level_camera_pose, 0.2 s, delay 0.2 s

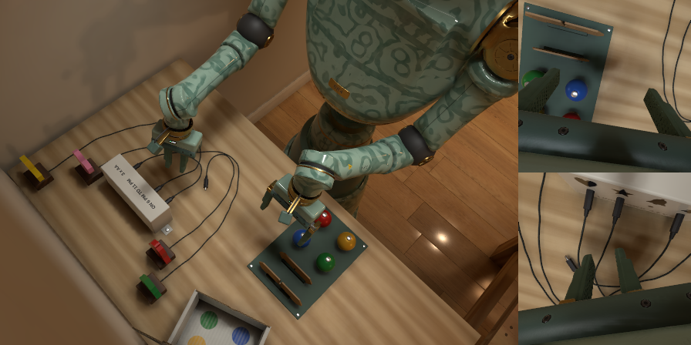R -127 1035 521, -9 96 -25, -95 0 32, 28. L 138 980 355, -19 96 -18, -70 0 71, 110. Base. Camera 1126, 7 90 44, 100 -8 0
R468759380491596475405500532028 L535745339481596482430500571110 B500500500

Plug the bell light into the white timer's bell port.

R484762379498596474400500508028 L534745339
